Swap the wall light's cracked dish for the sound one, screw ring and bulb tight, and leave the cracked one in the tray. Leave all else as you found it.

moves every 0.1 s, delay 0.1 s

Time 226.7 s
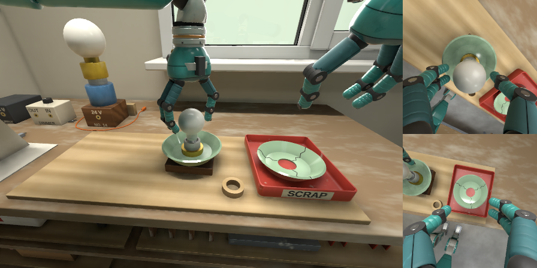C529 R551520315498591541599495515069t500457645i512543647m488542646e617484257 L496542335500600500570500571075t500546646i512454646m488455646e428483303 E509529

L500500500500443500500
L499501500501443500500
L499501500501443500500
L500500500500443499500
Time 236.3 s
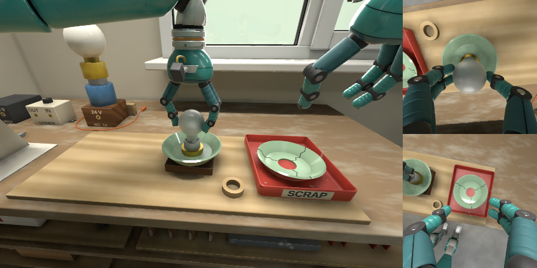C529 R551520315498591541599495515069t500457645i512543647m488542646e617484257 L496543334500600500404500527053t500536646i512466647m488466647e429491301 E509529

Lt500493498i500504499m500505499
Lt500486496i500509498m500510498
L500500500500502500500t500481495i500513497m500514497
L500500501501510500500
L500500501501520500500t500481495i500515497m500515497
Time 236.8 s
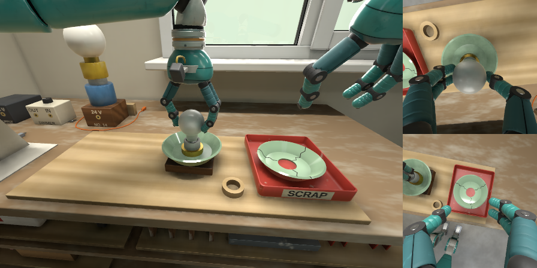C529 R551520315498591541599495515069t500457645i512543647m488542646e617484257 L496543334500600500405500530051t500535645i512467646m488466646e428490301 E509529

L500500501500535501500i500514497
L500500501500549501500
L501500501500555500500
L501500501500555500500
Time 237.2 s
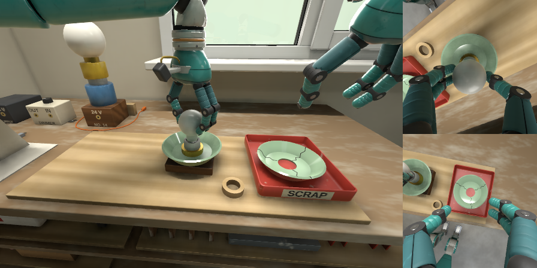C529 R551520315498591541599495515069t500457645i512543647m488542646e617484257 L496543335500600500438500578051t500534645i512467646m488466646e428488301 E509529

L501500501500555501500
L501500501500555501500
L501500501500555500500
L501500500500555500500
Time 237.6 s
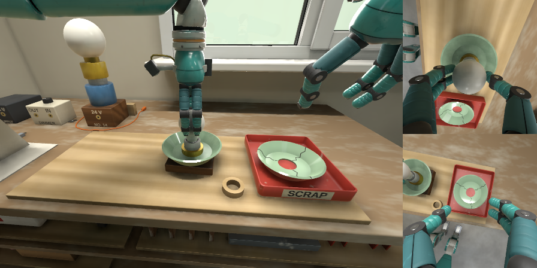C529 R551520315498591541599495515069t500457645i512543647m488542646e617484257 L496543335500600500516500599051t500534645i512467646m488466646e428485302 E509529

L501500500500556500500
L501501500500555500500
L501501500500555500500
L501500499500556501500
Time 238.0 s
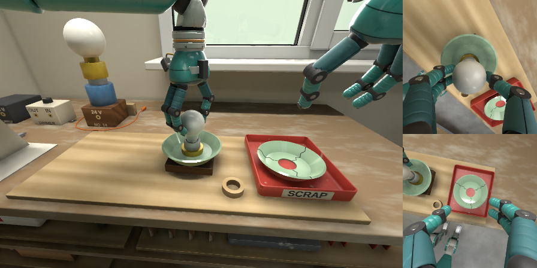C529 R551520315498591542599495515069t500457645i512543647m488542646e617484257 L496543335501600500584500554050t500534645i512467646m488466646e428482303 E509529

L501500499500555501500
L500501499500555500500
L500501500499555500500
L500501500499556500500
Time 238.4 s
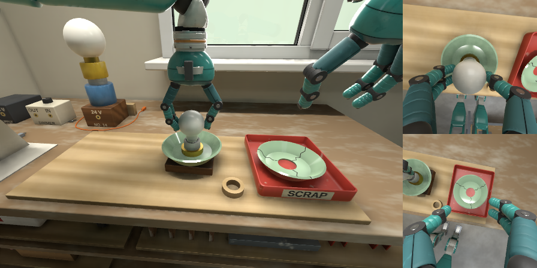C529 R551520315498591541599495515069t500457645i512543647m488542646e616484257 L496544334500600500596500473050t500534645i512467646m488466646e428480303 E509529

L499501500500555500500
L499500500500555500500
L499501500500554501500
L499501500500554501500
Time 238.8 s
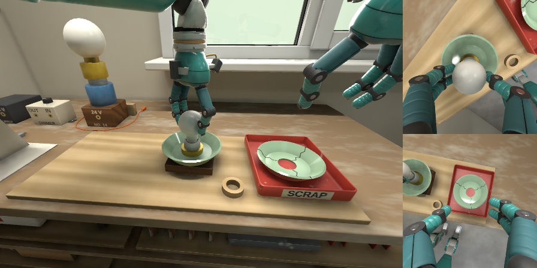C529 R551520315498591541599495515069t500457645i512543647m488542646e616484257 L496544334500600500544500410050t500534645i512467646m488466646e428479303 E509529

L499501501500550500500
L499501501500543500500
L499501501500536500500
L499501501500529500500
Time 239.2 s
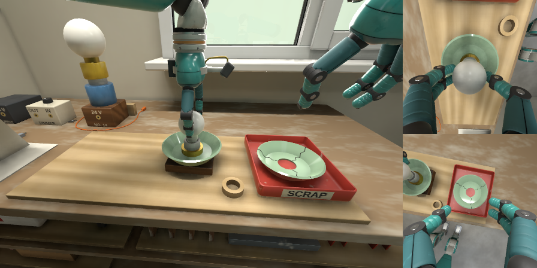C529 R551520315498591541599495515069t500457645i512543647m488542646e616484257 L496544334500600500475500403050t500534645i512467646m488467646e427478303 E509529

L499501501500524501500
L499501501500519501500
L500501501500511500500
hold
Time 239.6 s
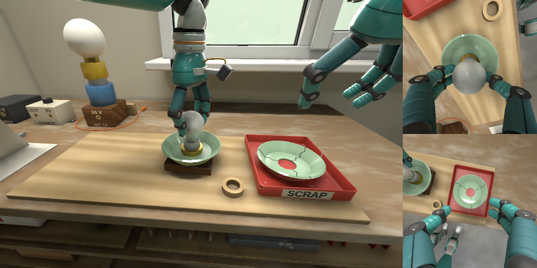C529 R551520315498591541599495515069t500457645i512543647m488542646e616484257 L496544335499600500445500416050t500534645i512467646m488467646e427477303 E509529

hold
L501499500t500487497i500511498m500511498
R500500500 L500498500t500495500i500504500m500504500
Lt500501500i500499500m500499500
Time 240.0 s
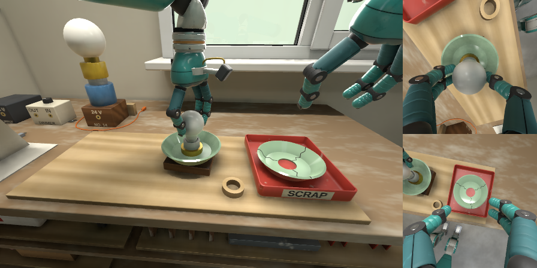C529 R551520315498591541599495515069t500457645i512543647m488542646e617484257 L496544334500600500445500417051t500535645i512467646m488466647e427477303 E509529

L501495500t500502500i500498500m500498500
L501486499t500503500i500497500m500497500
L499475499t500503500i500496500m500496500
L491468497502501500500t500511500i500488500m500489500
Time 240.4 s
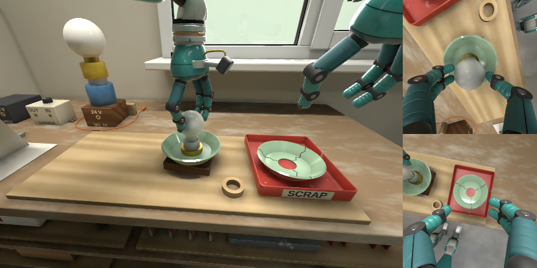C529 R551520315498591542599495515069t500457645i512543647m488542646e617484257 L496538334500600500444500417058t500538645i512464647m488463647e427474304 E509529

L481466495504500500500t500519500i500481500m500481500
L466473492506500500500t500526500i500476500m500477500
L453481488509500500500t500528500i500473500m500473500
L447486486511500500500t500518500i500484500m500484500
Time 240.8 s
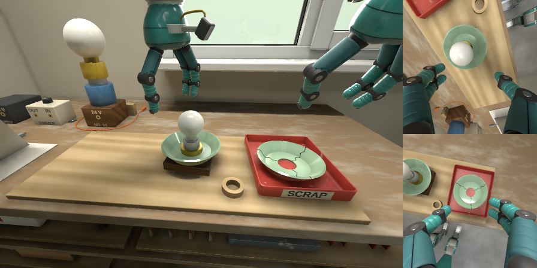C529 R551520315498591541599495515069t500457645i512543647m488542646e616484257 L482526331500599511444509418108t500564646i512439647m488439648e410467299 E509529

L446488486511500500500t500510500i500490500m500489500
L444490486511500500500i500495499m500495499
L446490486511500500500t500503499
L450490487510500500500
